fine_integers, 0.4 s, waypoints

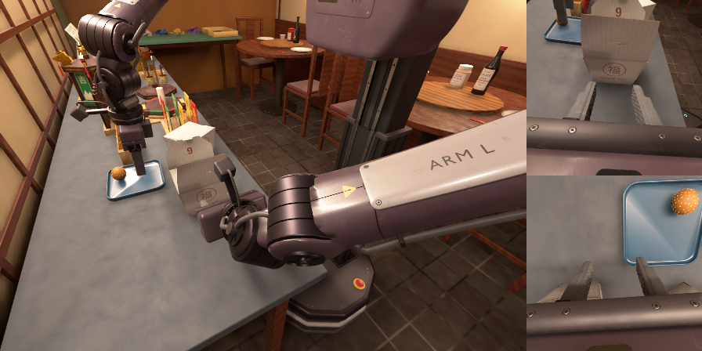R 579 -163 879, 9 -3 -100, -1 -100 3, 56. L 452 84 896, 0 -88 -47, -100 0 0, 46. Base. Camera 544 431 1237, -39 -69 -61, -88 48 2
57924,-16260,87910,31111,-60,1328,5630,45230,8389,89649,15541,-15601,9383,4633,0,0,0

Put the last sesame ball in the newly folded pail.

63992,-29072,84122,31277,-26,2396,5630,45286,8324,89618,15536,-15605,9390,4633,-6,7,0
